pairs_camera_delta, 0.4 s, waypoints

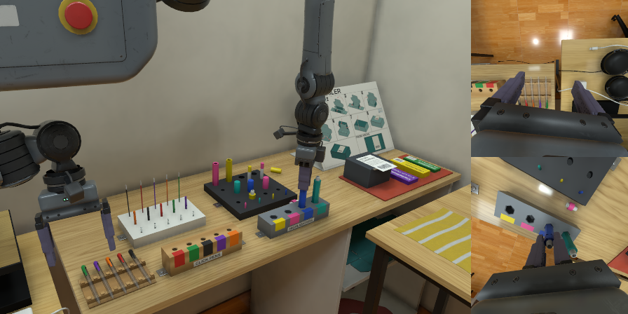R 194 74 1092, -2 91 41, 35 -38 86, 20. L -285 172 719, 13 97 22, -93 19 -32, 94. Base. Camera 624, 2 -91 -40

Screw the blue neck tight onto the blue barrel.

R: position x=-1 y=+0 z=-1 rotation rx=-1.0 ry=+37.2 rz=+17.0 grip=-8 | base forward=+0 left=+0 turn_left=+0.0
